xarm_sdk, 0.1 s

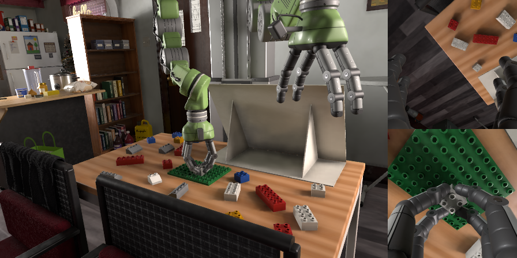R 297 70 27, 0 0 -100, -73 68 0, 5, tips 20 -10 145, 18 11 146, -18 11 146, -18 -12 146. L 411 421 269, 0 0 -100, -59 -80 0, 126, tips 18 74 147, 18 -74 147, -18 -74 147, -18 74 147. Base. Camera 926 552 358, -76 -60 -25, -61 79 -6
right.set_servo_cartesian([296.7, 69.8, 26.9, 179.9, -0.1, -133.0])
right.set_gripper_position(32)
right.move_thumb(20.0, -9.8, 145.4)
right.move_index(18.4, 10.9, 145.9)
right.move_middle(-18.4, 10.8, 145.8)
right.move_ring(-18.4, -12.2, 145.8)
left.set_servo_cartesian([411.0, 420.7, 268.7, 179.8, -0.1, -36.5])
left.set_gripper_position(850)
left.move_thumb(18.4, 74.0, 146.6)
left.move_index(18.4, -74.1, 146.5)
left.move_middle(-18.4, -74.1, 146.5)
left.move_ring(-18.4, 74.1, 146.5)
base.move(0.0, 0.0, 0.0)

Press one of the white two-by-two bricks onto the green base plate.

right.set_servo_cartesian([297.0, 69.8, 26.4, 179.9, 0.0, -133.0])
right.set_gripper_position(41)
right.move_thumb(19.8, -10.1, 145.0)
right.move_index(18.4, 11.9, 146.0)
right.move_middle(-18.4, 11.1, 145.5)
right.move_ring(-18.4, -13.3, 145.9)
left.set_servo_cartesian([411.6, 421.0, 268.6, 179.8, 0.0, -36.5])
base.move(-0.2, -0.1, 0.0)
